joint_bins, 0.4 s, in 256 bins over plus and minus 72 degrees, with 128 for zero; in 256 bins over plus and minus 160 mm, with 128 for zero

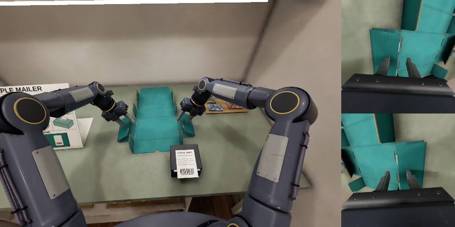R joints 12 49 27 74 -16 60 13, 573 -105 913, -1 44 -90, 2 -90 -44, 43. L joints 6 44 3 75 5 61 -5, 570 174 913, 1 -44 -90, 2 -90 44, 43. Torso joints 488. Base. Head -4 46. Camera 55 -5 1503, 69 -5 -72, -7 -100 0

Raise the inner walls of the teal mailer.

124 126 124 128 125 130 131 120 124 127 125 128 124 128 131 120 128 128 128 128 128 128
